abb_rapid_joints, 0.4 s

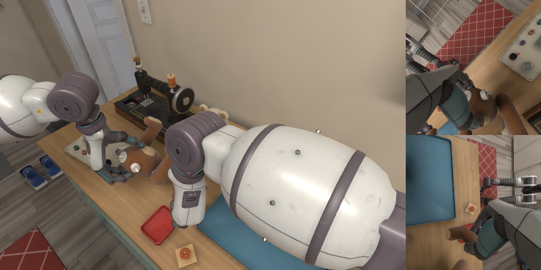R joints 145 21 -96 111 118 -72 -145, 574 168 166, 22 65 -73, -61 -49 -62, 24, tips 27 31 153, 26 78 155, 6 74 154. L joints -15 99 65 129 -76 90 38, 579 370 168, 64 -18 -74, 75 -6 66, 69, tips 22 -14 153, 31 -104 155, 6 -103 154. Torso joints 270. Base. Camera 385 -106 678, 53 50 -69, 65 -76 -6
T_ROB_R: MoveAbsJ [145.1,20.6,-96.1,111.5,118.3,-71.5,-145.4], vmax, fine, tool0;
T_ROB_R: g_MoveTo 24.4;
T_ROB_R: Set_thumb [26.7,31.3,153.3];
T_ROB_R: Set_index [26.0,77.9,154.6];
T_ROB_R: Set_middle [6.2,74.4,153.9];
T_ROB_L: MoveAbsJ [-15.0,99.2,65.2,128.5,-75.8,89.6,37.7], vmax, fine, tool0;
T_ROB_L: g_MoveTo 69.3;
T_ROB_L: Set_thumb [21.7,-13.8,153.2];
T_ROB_L: Set_index [30.9,-103.9,154.5];
T_ROB_L: Set_middle [5.9,-103.2,154.3];
Set_torso [270.3];
Set_base [0.0,0.0,0.0];

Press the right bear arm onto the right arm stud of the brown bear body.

T_ROB_R: MoveAbsJ [140.9,26.1,-95.0,122.9,100.4,-52.6,-146.0], vmax, fine, tool0;
T_ROB_R: g_MoveTo 9.6;
T_ROB_R: Set_thumb [24.0,80.3,132.3];
T_ROB_R: Set_index [29.1,44.6,140.3];
T_ROB_R: Set_middle [6.9,60.2,147.3];
T_ROB_L: MoveAbsJ [-15.0,99.1,65.2,128.6,-75.9,89.6,37.8], vmax, fine, tool0;
T_ROB_L: g_MoveTo 54.5;
T_ROB_L: Set_thumb [25.4,-64.3,139.1];
T_ROB_L: Set_index [29.8,-68.1,147.5];
T_ROB_L: Set_middle [6.4,-83.4,150.2];
